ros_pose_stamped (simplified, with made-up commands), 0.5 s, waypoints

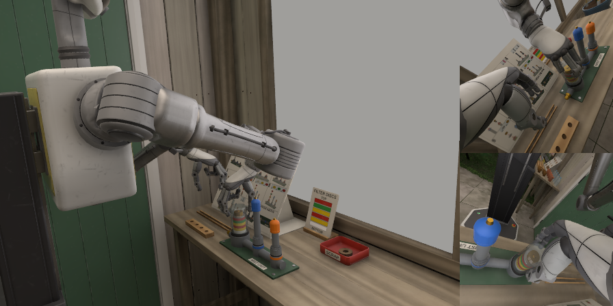R 520 115 129, 1 1 -100, -93 37 -1, 60, tips 12 13 134, 25 89 135, 7 89 135, -10 44 71. L 499 266 182, 4 -3 -100, -87 50 -5, 59, tips 12 -13 134, 26 -88 135, 7 -88 136, -11 -44 71. Base. Camera -111 -901 585, 50 84 -21, 85 -53 -7
right_pose: {position: {x: 0.5197, y: 0.1146, z: 0.1288}, orientation: {x: -0.562, y: 0.827, z: 0.001, w: 0.009}}
right_gripper: {position: 0.0604}
right_thumb: {thumb_x: 0.0123, thumb_y: 0.0126, thumb_z: 0.1344}
right_index: {index_x: 0.0255, index_y: 0.0892, index_z: 0.1354}
right_middle: {middle_x: 0.0070, middle_y: 0.0894, middle_z: 0.1355}
right_ring: {ring_x: -0.0105, ring_y: 0.0436, ring_z: 0.0710}
left_pose: {position: {x: 0.4987, y: 0.2664, z: 0.1818}, orientation: {x: -0.502, y: 0.864, z: -0.022, w: 0.013}}
left_gripper: {position: 0.0593}
left_thumb: {thumb_x: 0.0124, thumb_y: -0.0129, thumb_z: 0.1342}
left_index: {index_x: 0.0260, index_y: -0.0884, index_z: 0.1353}
left_middle: {middle_x: 0.0071, middle_y: -0.0883, middle_z: 0.1356}
left_ring: {ring_x: -0.0106, ring_y: -0.0435, ring_z: 0.0714}
base: {forward: 0.0000, left: 0.0000, turn_left: 0.000}

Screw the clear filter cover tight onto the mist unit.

right_pose: {position: {x: 0.5189, y: 0.1155, z: 0.1301}, orientation: {x: -0.794, y: 0.608, z: -0.001, w: -0.002}}
right_gripper: {position: 0.0509}
right_thumb: {thumb_x: 0.0133, thumb_y: 0.0167, thumb_z: 0.1344}
right_index: {index_x: 0.0255, index_y: 0.0833, index_z: 0.1354}
right_middle: {middle_x: 0.0070, middle_y: 0.0833, middle_z: 0.1355}
right_ring: {ring_x: -0.0106, ring_y: 0.0431, ring_z: 0.0703}
left_pose: {position: {x: 0.4984, y: 0.2663, z: 0.1820}, orientation: {x: -0.502, y: 0.865, z: -0.023, w: 0.013}}
left_thumb: {thumb_x: 0.0127, thumb_y: -0.0126, thumb_z: 0.1342}
left_index: {index_x: 0.0260, index_y: -0.0886, index_z: 0.1353}
left_middle: {middle_x: 0.0071, middle_y: -0.0885, middle_z: 0.1356}
left_ring: {ring_x: -0.0106, ring_y: -0.0433, ring_z: 0.0708}
